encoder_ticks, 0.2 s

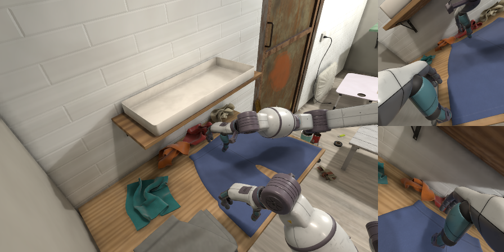R joints 83 28 -40 89 7 -92 61, 928 -252 99, 17 -11 -98, 82 -54 20, 72, tips 22 11 153, 30 102 155, 6 103 154. L joints 71 18 -22 104 32 -94 5, 801 101 106, 0 0 -100, -90 44 0, 79, tips 22 -8 153, 30 -107 154, 6 -107 154. Torso joints 373. Base. Camera 825 540 844, 23 -76 -61, -97 -20 -11
2987,2362,1591,3055,2127,1003,2738,72,22,11,153,30,102,155,6,103,154,2853,2251,1801,3226,2417,977,2109,79,22,-8,153,30,-107,154,6,-107,154,373,0,0,2048

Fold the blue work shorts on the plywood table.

3017,2310,1581,2973,2111,1014,2747,58,22,21,153,30,97,155,6,98,154,2841,2261,1806,3222,2459,998,2058,64,22,-18,153,30,-101,154,6,-101,154,374,0,0,2048
